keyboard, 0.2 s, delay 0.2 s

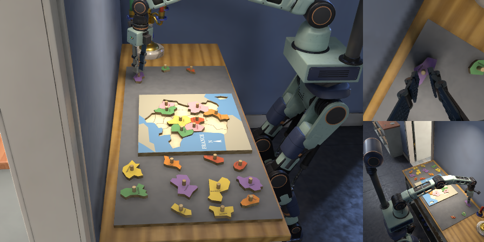R -164 779 1593, -7 100 6, 64 0 76, 24. Base. Camera 1650, 2 55 83, 100 -3 0

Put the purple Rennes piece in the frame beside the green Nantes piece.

> f10
